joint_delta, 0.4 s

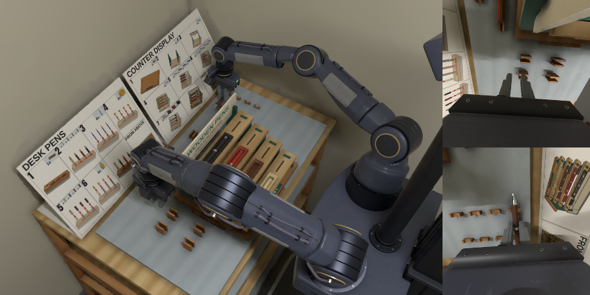R joints 13 75 20 31 -41 76 -87, 683 -287 858, 0 0 -100, 100 0 0, 12. L joints 7 46 8 75 -29 62 -77, 574 247 944, 0 0 -100, -100 0 0, 18. Torso joints 554. Base. Camera 67 712 2058, 32 -52 -79, -84 -54 1

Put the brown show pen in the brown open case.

R511458527549479508518488 L500499500500500501500500 T499 B500500500
